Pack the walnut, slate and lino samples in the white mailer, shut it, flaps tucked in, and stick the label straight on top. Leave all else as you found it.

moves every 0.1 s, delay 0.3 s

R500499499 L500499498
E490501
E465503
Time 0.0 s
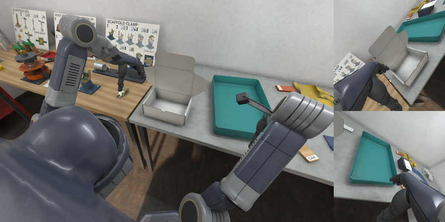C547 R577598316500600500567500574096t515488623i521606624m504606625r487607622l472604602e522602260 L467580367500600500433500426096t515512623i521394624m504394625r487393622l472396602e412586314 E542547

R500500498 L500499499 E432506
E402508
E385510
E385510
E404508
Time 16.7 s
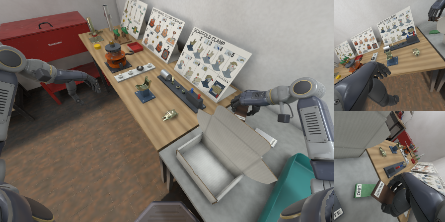C550 R585621350508598520412498547045t514516624i521575626m504576626r487571622l472571609e609603261 L424598353516598493442504418063t515492625i521414625m504414625r488413622l472411609e386589273 E500550

Rt500521496i500489498
Rt501523496i500488498m500493499
Rr500497499
hold
Rt501521496m500492498 L499499498
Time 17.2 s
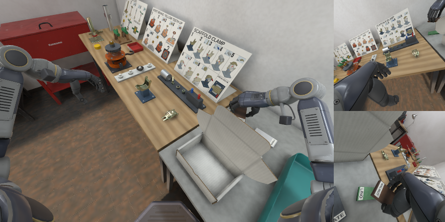C550 R583621348507598520410498543045t514515624i521575625m504576625r487571622l472571609e609604261 L426598354517598493441505419063t515492625i521414625m504414625r488413622l472411609e387590274 E500550

hold
R500499499t501519497i499489498m500492498r500499500
hold
Rt501518497m500493498
B500501498
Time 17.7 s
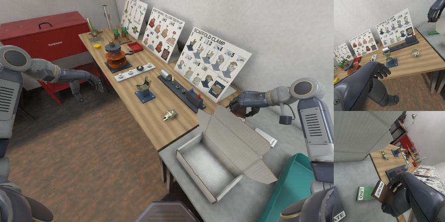C550 R583621348507598520410497543044t514516624i522575626m504576626r487568621l472571609e609604261 L425598354517598494441505419063t515492625i521414625m504414625r488413622l472411609e386590274 E500550

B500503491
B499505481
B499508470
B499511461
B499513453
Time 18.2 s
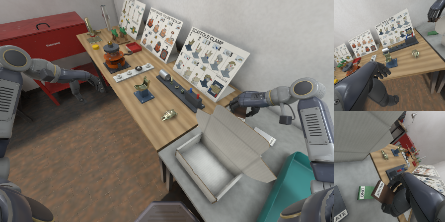C550 R583621348507598520410497543045t514516624i521575626m504576626r487568621l472571609e609604261 L425598354517598494441505419063t515492625i521414625m504414625r488413622l472411609e386590274 E500550

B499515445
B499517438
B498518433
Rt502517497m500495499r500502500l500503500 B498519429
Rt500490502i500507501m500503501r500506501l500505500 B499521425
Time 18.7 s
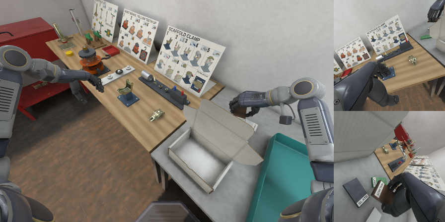C550 R583621348507598520410497543045t514516624i521575626m504576626r487568621l472571609e609604264 L425598354517598494441505419063t515492625i521414625m504414625r488413622l472411609e386590271 E500550

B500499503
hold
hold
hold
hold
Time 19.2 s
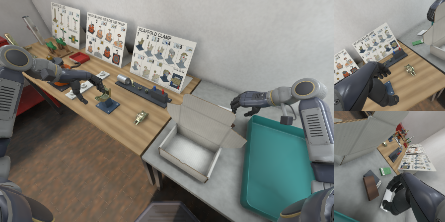C550 R584620348507598520410497543035t515523624i521572625m504573625r487573622l472575609e611604255 L426599354517598493441504419064t515492625i521414625m504414625r488413622l473411609e390589278 E500550

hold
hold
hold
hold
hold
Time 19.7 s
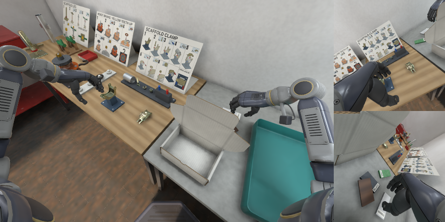C550 R583621348507598520410497543037t515520624i521573625m504573625r487573622l472576609e609604261 L425598354517598494441505419064t515492625i521414625m504414625r488413622l473411609e387590274 E500550

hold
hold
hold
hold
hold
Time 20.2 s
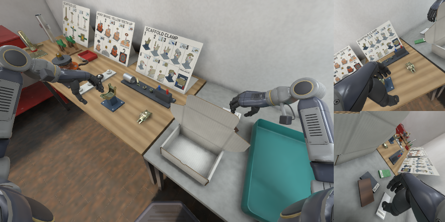C550 R583621348507598520410497543037t515520624i521573625m504573625r487573622l472576609e609604261 L425598354517598494441505419064t515492625i521414625m504414625r488413622l473411609e386590274 E500550

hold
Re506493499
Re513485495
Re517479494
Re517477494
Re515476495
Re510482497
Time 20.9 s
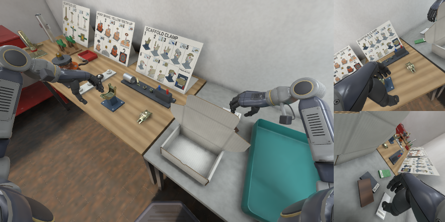C550 R583621348507598520410498544037t515520624i521573625m504573625r487573622l472576609e612601260 L425598354517598493441505419064t515492625i521414625m504414625r488413622l473411609e386590274 E500550

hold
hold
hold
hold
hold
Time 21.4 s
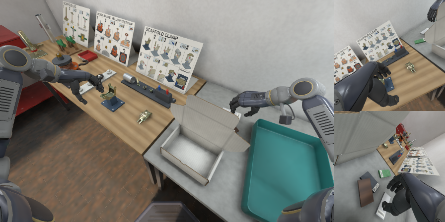C550 R583621348507598520410498544037t515520624i521573625m504573625r487573622l472576609e618591257 L425598354517598494441505419064t515492625i521414625m504414625r488413622l473411609e386590274 E500550

hold
R499501498499503502500t500497500i500503500m500503500r500503500l500503500
R498504497498507504500t500489500i500511500m500511500r500512500l500511500
R497508495497512508500t500487500i500512500m500513500r500512500l500512500
R495511493496516512500m500509500r500509500
R495513492494519513500i500504500
R495513492494521514500e491517482
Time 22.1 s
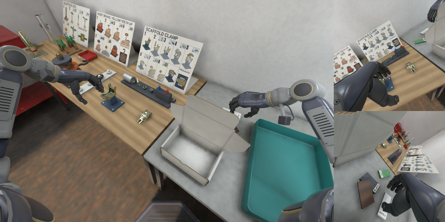C550 R583621348505598519412496547041t515519624i521575625m504575625r487575622l472578609e618593256 L425598354517598493441505419064t515492625i521414625m504414625r488413622l473411609e386590274 E500550

R495513492495520513500e490517480
R495513492495518512500e489517482
R496509494496514509500
R498505496497508506500
R499502498499503503500
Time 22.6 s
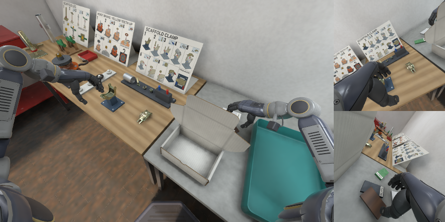C550 R579629344485598510438483577064t515507624i521586625m504586625r487587622l472589609e613603246 L425598354517598494441505419064t515492625i521414625m504414625r488413622l473411609e386590274 E500550

hold
hold
R500503498500501500500
R500508498499502500500
R500514498499504500500
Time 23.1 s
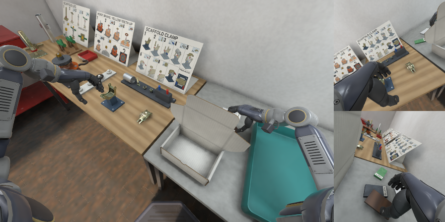C550 R578632342476597509452481586064t515507624i521586625m504586625r487587622l472589609e610607242 L425598354517598493441505419064t515492625i521414625m504414625r488413622l473411609e386590274 E500550

R501519497499505500500
R501520497499504500500
R500518498499503500500
R500515499
R500513499
